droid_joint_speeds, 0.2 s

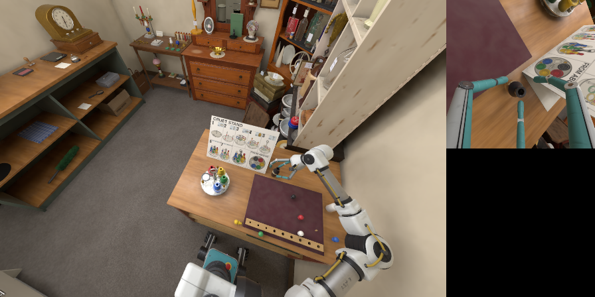R joints 97 45 -77 91 106 -83 17, 684 -141 879, -1 44 -90, 87 45 21, 67, tips 0 -39 199, 35 20 200, -35 20 200. Torso joints 219. Base. Camera 195 17 1727, 51 21 -84, 37 -93 -1

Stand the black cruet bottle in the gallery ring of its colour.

[0.29, -0.53, -0.39, -0.05, -0.51, -0.63, 0.47, 0.62, 0.000, 0.000, 0.000, 0.000, 0.000, 0.000, 0.000, 0.000, 0.000, 0.000, 0.000, 0.000, 0.00]
